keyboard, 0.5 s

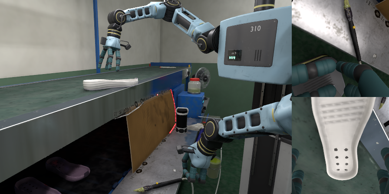R -171 51 905, -19 97 -12, 53 0 -85, 112, tips 18 -67 131, 19 66 131, -19 66 131, -19 -66 131. L 145 405 632, -32 86 39, -8 -43 90, 0, tips 1 0 132, 19 -13 106, -19 -13 105, -19 12 106. Camera 1220, 0 21 98, 100 0 0

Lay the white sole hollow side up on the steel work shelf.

R> a3 f19 s1
